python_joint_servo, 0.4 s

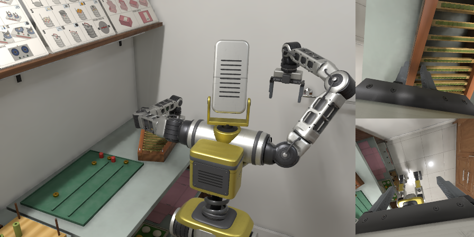R joints 153 29 -121 88 -38 99 -132, 376 -148 433, 0 0 -100, 0 -100 0, 110. L joints 64 62 -64 76 73 -91 20, 479 454 68, -1 7 -100, -15 99 7, 30. Torso joints 390. Base. Camera -1030 -328 960, 81 41 -42, 44 -90 -1
right.servo_j([2.679, 0.501, -2.112, 1.540, -0.658, 1.734, -2.299])
right.gripper.move(0.110)
left.servo_j([1.111, 1.079, -1.109, 1.325, 1.282, -1.590, 0.343])
left.gripper.move(0.030)
torso.move(0.390)
base.move(0.000, 0.000, 0.000)

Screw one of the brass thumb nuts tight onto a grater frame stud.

right.servo_j([2.680, 0.501, -2.112, 1.540, -0.657, 1.734, -2.298])
left.servo_j([1.093, 1.245, -1.060, 1.497, 1.354, -1.639, 0.412])
left.gripper.move(0.038)
